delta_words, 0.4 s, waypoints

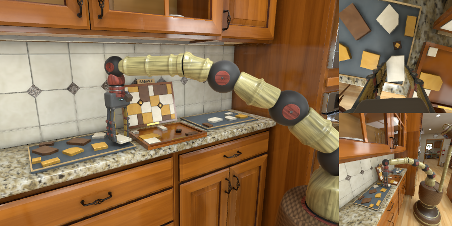R -214 302 890, -1 100 0, 68 0 73, 54. Base. Camera 351, 0 23 97, 100 2 0

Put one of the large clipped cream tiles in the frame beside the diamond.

R right 93 up 18 away 61 ccw 26 close 5 B500500500
